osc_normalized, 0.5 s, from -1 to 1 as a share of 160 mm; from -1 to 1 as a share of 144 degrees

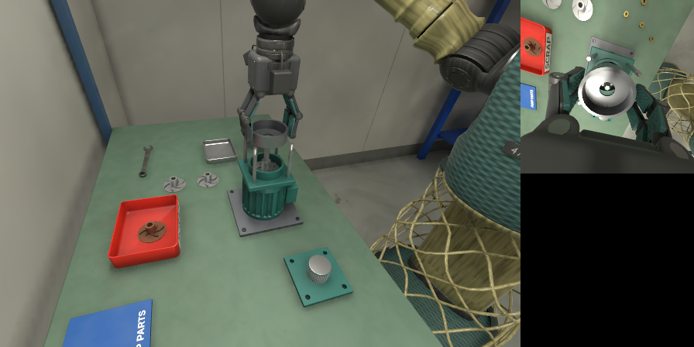R 643 -258 987, 0 0 -100, -99 15 0, 80. Camera 869 151 1234, -37 -70 -61, -90 43 5

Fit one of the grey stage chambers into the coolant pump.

[-0.001, 0.000, -0.302, 0.000, 0.000, 0.000, -0.25]
